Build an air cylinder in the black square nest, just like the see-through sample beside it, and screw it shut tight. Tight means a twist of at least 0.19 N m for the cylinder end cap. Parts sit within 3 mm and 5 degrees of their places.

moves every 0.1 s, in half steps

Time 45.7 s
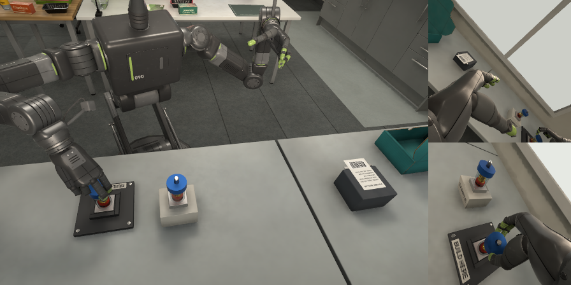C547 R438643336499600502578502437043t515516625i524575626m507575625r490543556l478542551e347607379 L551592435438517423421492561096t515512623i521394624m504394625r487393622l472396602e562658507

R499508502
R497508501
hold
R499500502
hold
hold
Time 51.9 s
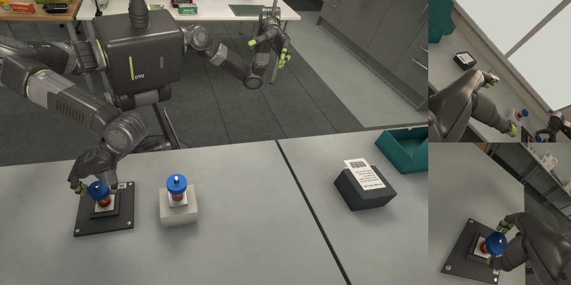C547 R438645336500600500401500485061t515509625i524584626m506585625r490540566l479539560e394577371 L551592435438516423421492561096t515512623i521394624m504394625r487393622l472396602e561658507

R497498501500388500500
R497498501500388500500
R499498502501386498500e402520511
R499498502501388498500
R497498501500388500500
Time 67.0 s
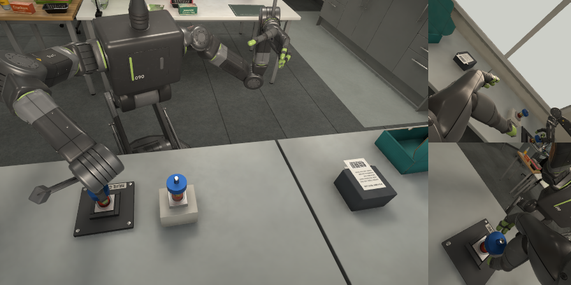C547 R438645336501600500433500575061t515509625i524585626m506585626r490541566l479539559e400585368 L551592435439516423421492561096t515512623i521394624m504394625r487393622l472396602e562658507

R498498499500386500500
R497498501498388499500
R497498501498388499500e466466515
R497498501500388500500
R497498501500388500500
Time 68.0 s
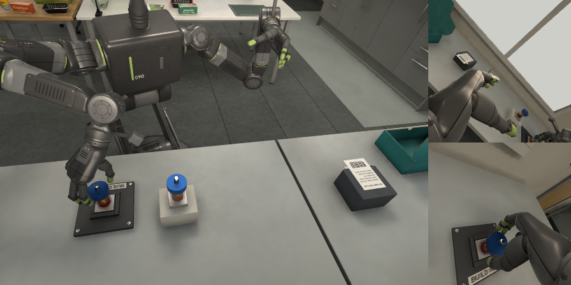C547 R438645336500600501457501410061t515509625i524585626m506585626r490540566l479539560e373578374 L551592435438516423421492561096t515512623i521394624m504394625r487393622l472396602e562658507

R496500500498416499500
R496498500498456499500
hold
hold
hold
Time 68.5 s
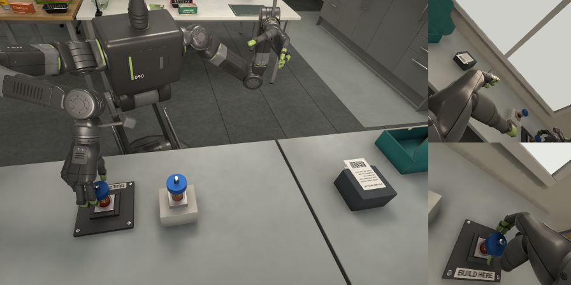C547 R438645336500600500494500400061t515509625i524585626m506585626r490540566l479539560e362584376 L551592435438517423421492561096t515512623i521394624m504394625r487393622l472396602e561659507

Rt500503500i500497500m500496500
R498500504t500504500i500496500m500495500
Rt500504500i500496500m500494500
Rt500504500i500495500m500494500
Rt500504500i500495500m500494500
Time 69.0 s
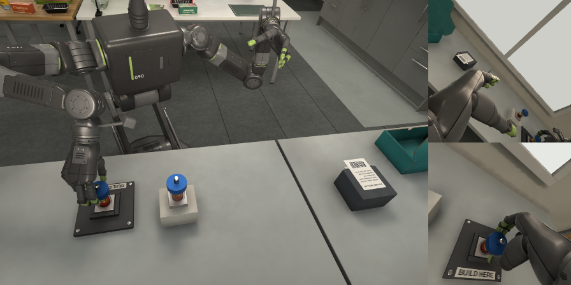C547 R438645336500600500494500400051t515513625i524580626m506578626r490540566l479539560e362584376 L551592435438517423421492561096t515512623i521394624m504394625r487393622l472396602e561658507

Rt500504500i500495500m500494500
Rt500504500i500494500m500499500
Rt500499500i500494500m500500499
R499498502500508500500t500504499i499497499m500496498
R499498502500546500500t501513498i499494499m500491498r500500498l500501498
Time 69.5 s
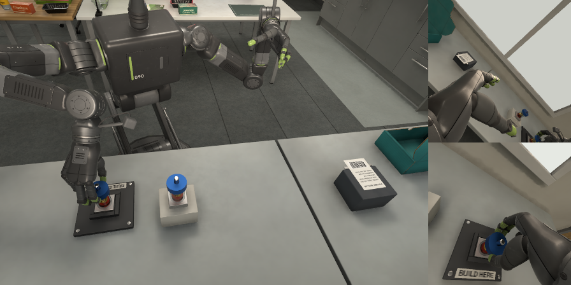C547 R438645336500600500489500401045t514515624i524575626m506576625r490540566l479539559e362584376 L551592435438517423421492561096t515512623i521394624m504394625r487393622l472396602e562658507

R499500502500584500500t502523496i499491498m500488497r500500497l501500497
R499500502500606500500t502524495i499489498m499487497l501500497e604472476
R499500502502610501500t502524495i498488497m499486496r500500497l501501497
R499498502502610501500r500500497l501500497
R499500502500610500500l500500498
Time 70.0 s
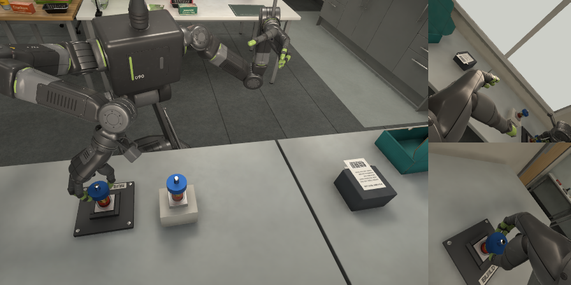C547 R438646336501600500415501447043t514517624i524574625m506575625r490540561l480539555e383580371 L551592435439517423421492561096t515512623i521394624m504394625r487393622l472396602e562658507

R499500502500610500500i499488498r500500497l500500498e575510487
R498500504502610501500
R498500504502608501500
R499502502500608500500r500501498l500501498e540524490
R499502502500610500500e536514495
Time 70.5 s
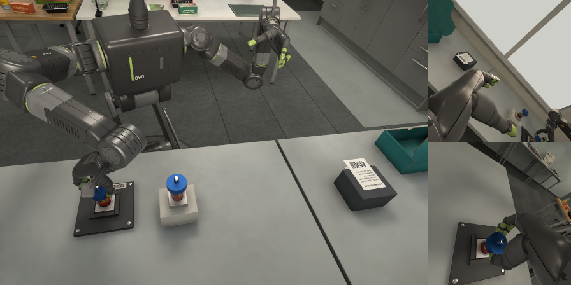C547 R438646336500600500407500538042t515517624i524574625m506575625r491541558l479540552e398584368 L551592435439517423421492561096t515512623i521394624m504394625r487393622l472396602e562658507

R499502502500610500500e523508498
R499502502500610500500r499501499l500501499
R497504501500610500500
R496504500500610500500
R498504499500608500500m500487497r500501499
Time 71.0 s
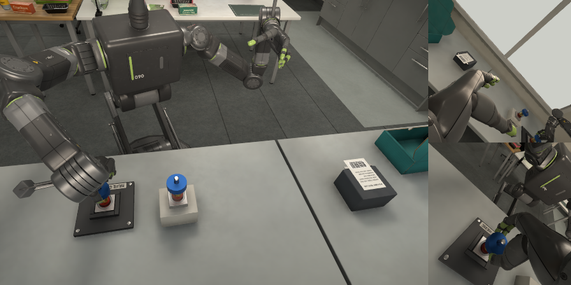C547 R438646336499600500477500597042t515517624i524574625m506575625r490542557l478541551e397587367 L551592435438516423421492561096t515512623i521394624m504394625r487393622l472396602e561659507

R498504499498610499500
R498504499499612497500e404514505
R497506501499612497500e393516511
R498506499501606498500e389524518
R498506499500590500500
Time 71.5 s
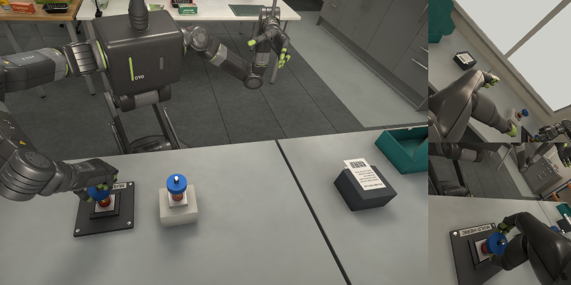C547 R438646336500600501564499577042t513517624i525573625m507575626r490542556l478541551e375590369 L551591435438517423421492561096t515512623i521394624m504394625r487393622l472396602e562659507

R498506499498572499500
R498506499498564499500
R501506498498558499500t508524495i497490498m499486496r500501499e443510522
R499506497498538499500
Rt512524495
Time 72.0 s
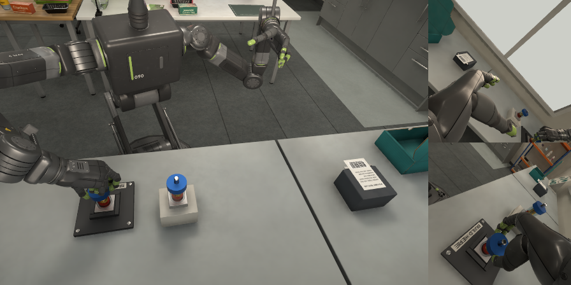C547 R438646337500600501590499543042t507516623i525572625m507575626r490543556l478541551e361592373 L551591435438516423421492561096t515512623i521394624m504394625r487393622l472396602e562658507

hold
Rt515525495
Rt514524496m499487496
R499504497t507511499i499496499m499494498
Rt499500500i500499500m501500500
R499502497t499499500i500501500m500501500
R498500499t500499500i499502500m500502500
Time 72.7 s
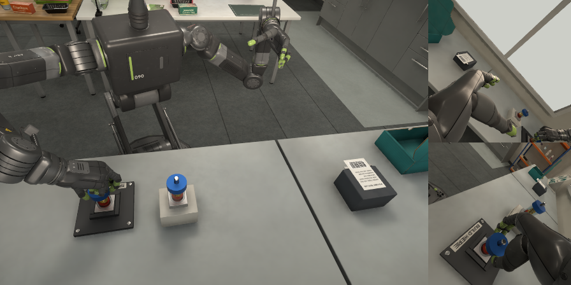C547 R438646336500600501591499542046t508514624i526574625m507576626r490543556l478541551e361592374 L551592435438517423421492561096t515512623i521394624m504394625r487393622l472396602e562658507

R496496498t500499500i499502500m500503500
R496492500t500497500i500503500m500504500
R496482503t503492500i499511500m500508500r500499502l501498502
R496472509t505488500i499518499m500512499r500498506l500498505
R492456521t505487501i499517500m500514500r500499505l500499504
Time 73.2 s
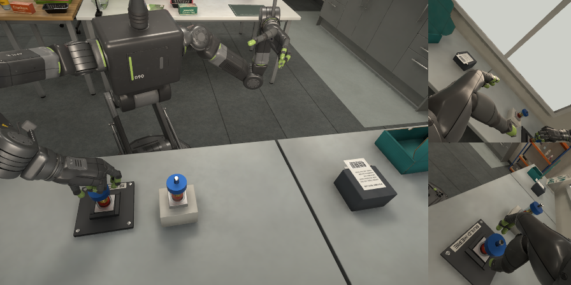C547 R437643337500600501591499542068t511505624i524589625m507587625r490541559l479539554e360591374 L551591435438517423421492561096t515512623i521394624m504394625r487393622l472396602e562658507

R485446537t504492501i499509500r500499503l500499503
R479434554m499505500r500498504l500500502
R474430569t502500500
R474436569l501500502
R475448561r500500502l501500502e465508523
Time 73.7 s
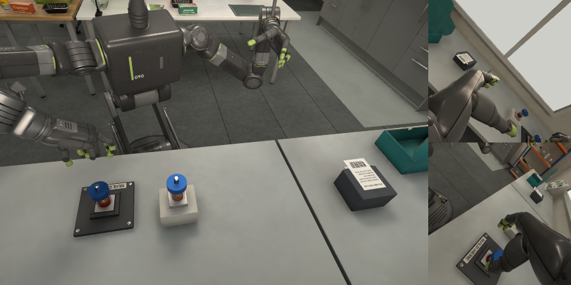C547 R432627351501600500591499542080t515500625i524595626m506594625r490539564l479539557e350589381 L551591435438516423421492561096t515512623i521394624m504394625r487393622l472396602e562658507

R484466539
R493484519r500501501l500500502
Rr500501501
hold
hold
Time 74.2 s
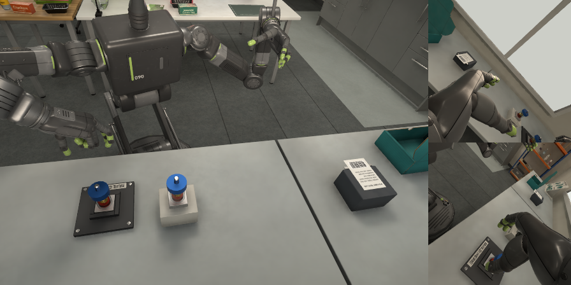C547 R431624355501600500591499542080t515500624i524595626m506594625r490540566l479539559e347590383 L551592435438517423421492561096t515512623i521394624m504394625r487393622l472396602e562658507

hold
hold
hold
hold
hold
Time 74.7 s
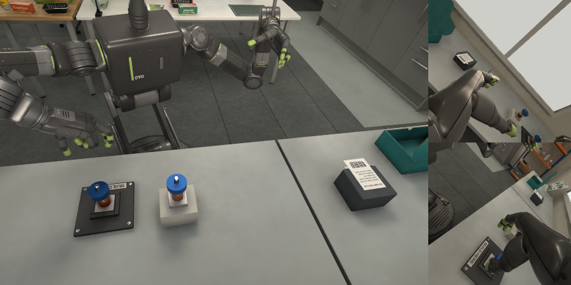C547 R431624355501600501591499542080t515500624i524595626m506594625r490540566l479539559e347590383 L551592435438517423421492561096t515512623i521394624m504394625r487393622l472396602e562658507

hold
hold
hold
hold
hold
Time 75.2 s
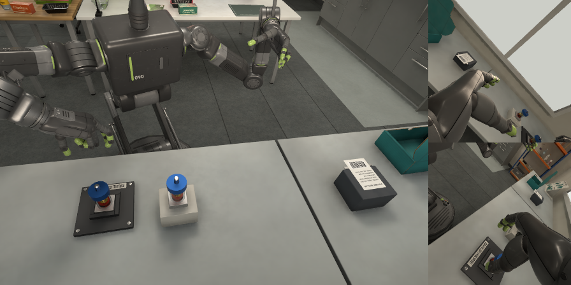C547 R431624355501600501591499542080t515500624i524595626m506594625r490540566l479539559e347590383 L551592435438517423421492561096t515512623i521394624m504394625r487393622l472396602e562658507

done
